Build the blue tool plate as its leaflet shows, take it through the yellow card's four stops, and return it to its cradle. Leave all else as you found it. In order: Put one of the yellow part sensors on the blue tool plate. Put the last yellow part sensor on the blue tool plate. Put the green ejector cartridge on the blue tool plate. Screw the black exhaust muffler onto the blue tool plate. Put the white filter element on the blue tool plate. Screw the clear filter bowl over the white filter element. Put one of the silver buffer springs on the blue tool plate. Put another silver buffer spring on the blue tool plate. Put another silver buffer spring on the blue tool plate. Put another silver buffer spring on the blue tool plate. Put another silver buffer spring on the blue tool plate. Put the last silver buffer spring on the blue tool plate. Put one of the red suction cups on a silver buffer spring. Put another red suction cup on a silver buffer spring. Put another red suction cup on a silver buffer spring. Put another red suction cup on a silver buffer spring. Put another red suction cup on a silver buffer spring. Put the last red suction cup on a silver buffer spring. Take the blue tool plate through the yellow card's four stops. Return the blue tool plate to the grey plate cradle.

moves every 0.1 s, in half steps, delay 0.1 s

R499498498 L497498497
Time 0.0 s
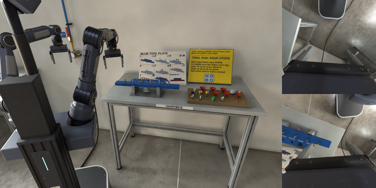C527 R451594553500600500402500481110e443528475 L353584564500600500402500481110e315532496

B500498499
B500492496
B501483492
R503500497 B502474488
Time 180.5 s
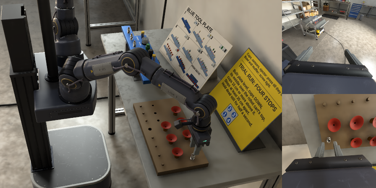C541 R567764469500600500475500597030e505694515 L340704696425541448443500582110e417653661

hold
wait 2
R496498501
R496498503
hold
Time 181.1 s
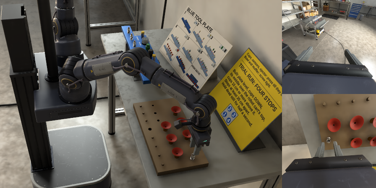C541 R567764469500600500475500597030e505693515 L340704695425541448443500582110e417653661

hold
hold
R498508498
R497520496
R498534498
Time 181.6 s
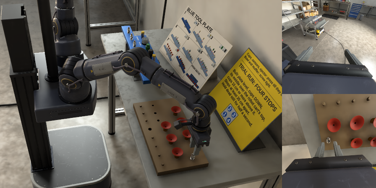C541 R567765469500600500475500597030e505693515 L340704696425541448443500582110e417653661

R498540498e511514504
R498536500
R498522500
R498510500
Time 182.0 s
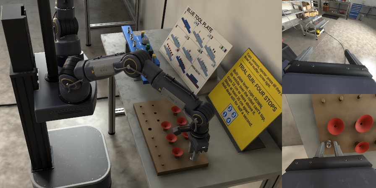C541 R567773469500600500475500597030e507696516 L340704695425541448443500582110e417653661

hold
hold
R498496500500500500483
hold
R498498500
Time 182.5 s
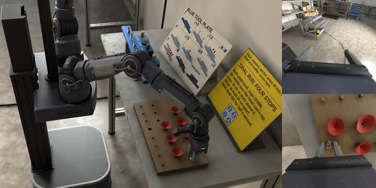C541 R567774469500600500475500597030e507696515 L340704695425541448443500582110e417653661

hold
hold
hold
R498484500500500500495
R498468500
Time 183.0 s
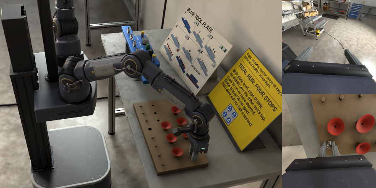C541 R567774469500600500475500597017e507697516 L340704696425541448443500582110e417653661

R498450500
R497442505
R488442525
R477452551
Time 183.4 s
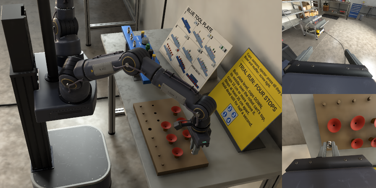C541 R567764469500600500475500597017e505694516 L340704695425541448443500582110e417653661

R465464577
R460474593
R455478602
R455480602
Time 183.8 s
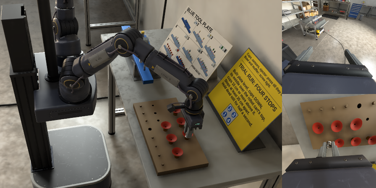C541 R560757486500600500475500597017e498679525 L340704696425541448443500582110e417653661

R454478604
R454480604e442450539
R455480600
R455480602
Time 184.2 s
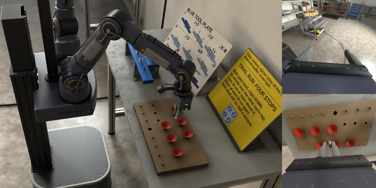C541 R551753507500600500475500597017e485666534 L340704696425541448443500582110e417653661

R457478601
R457480601
R457480601
R457480599
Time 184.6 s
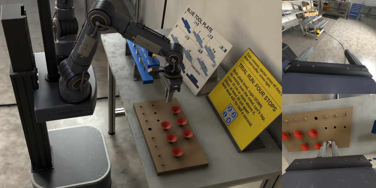C541 R542749529500600499475501597017e473659537 L340704696425541448443500582110e417653661

R455480602
R454480604
R455480602
R455480602
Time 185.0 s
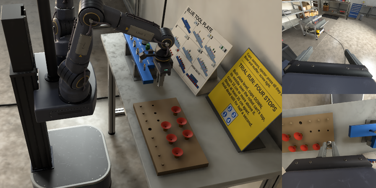C541 R533745550500600499475501597017e463656537 L340704696425541448443500582110e417653661

R457482601e481492516
R458480603e484494521
R455480602e488494525
R457482599e491496526
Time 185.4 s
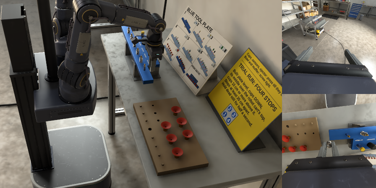C541 R525741571500600499475501597017e459654540 L340704696425541448443500582110e417653661

R464490584
R474502560
R485514531
R494520509
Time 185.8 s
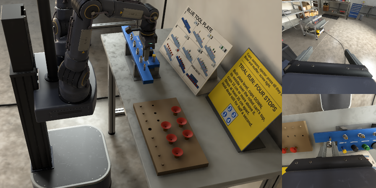C541 R518740587500600499475501597017e458654546 L340704696425541448443500582110e417653661

R500516498
R500508498
hold
R500500498
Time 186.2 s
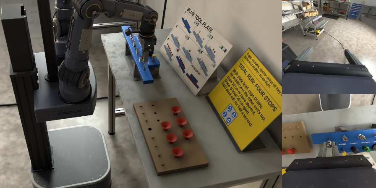C541 R518743588500600500475500597017e459654547 L340704696425541448443500582110e417653661

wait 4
R499500496
hold
hold
R500500498
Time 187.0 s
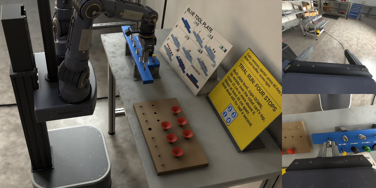C541 R518743588500600500475500597017e459654547 L340704696425541448443500582110e417653661

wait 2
R500506498
R502514500
R502518500
R500520498
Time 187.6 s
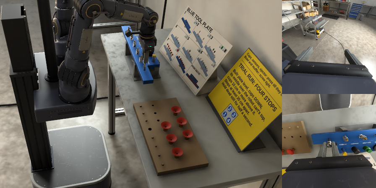C541 R518745588500600500475500597017e459654548 L339704696425541448443500582110e417653661

R498520498
R498518498
R500512498
R500504498
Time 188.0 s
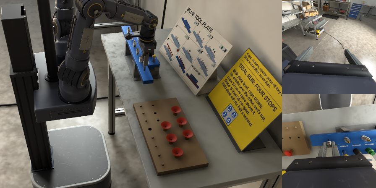C541 R518749588500600500475500597017e461654549 L340704696425541448443500582110e417653661

hold
hold
R498510498
R500522498
R500528498
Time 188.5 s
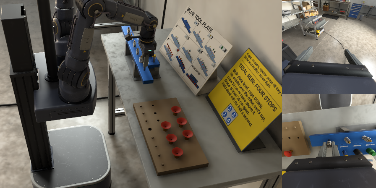C541 R518750588500600500475500597017e461655550 L339704696425541448443500582110e417653661

R500524498
R498516498
R498506498500500500510
R500502498
